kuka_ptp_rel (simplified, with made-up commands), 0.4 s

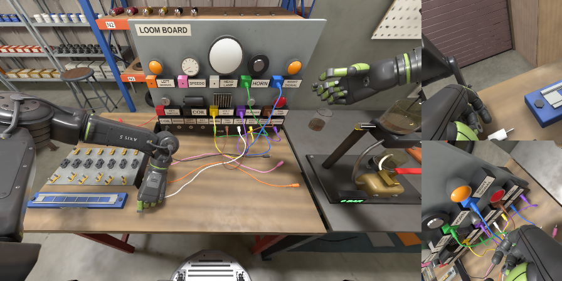R joints 79 76 -52 102 -62 70 -75, 475 -263 352, 14 98 -16, 57 -21 -80, 11, tips 18 29 106, 18 65 108, 6 44 74, -10 40 66, -22 39 60. L joints 97 29 -127 103 -64 89 69, 318 228 12, 1 39 -92, 100 -3 0, 12, tips 17 -28 106, 17 -66 108, 6 -44 74, -10 -40 67, -21 -39 60. Torso joints 431. Base. Head 0 47. Camera 102 -2 540, 68 0 -73, 0 -100 0

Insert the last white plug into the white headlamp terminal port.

L: PTP_REL {A1 -1.19, A2 -0.30, A3 -0.29, A4 -0.91, A5 -0.46, A6 -0.82, A7 0.14}
L: GRIP(11.4)
